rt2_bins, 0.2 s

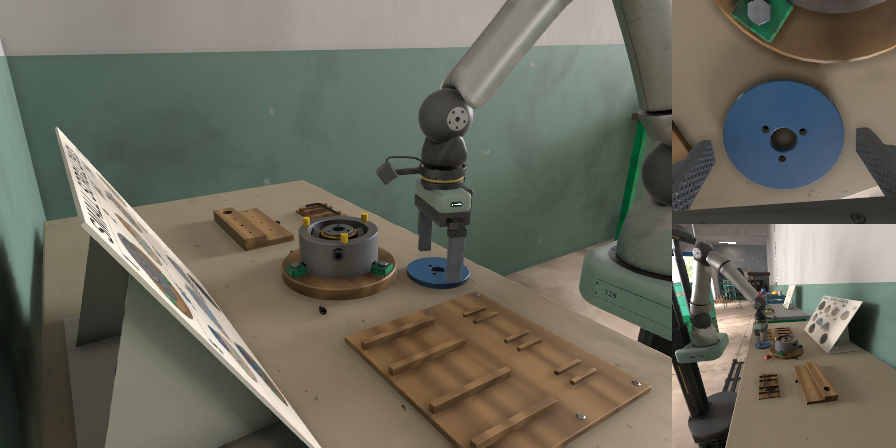R 420 -153 32, 0 1 -100, -34 -94 -1, 110. Camera 905 367 348, -47 -82 -35, -86 50 -2

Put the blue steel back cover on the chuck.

0 128 128 118 128 128 128 0
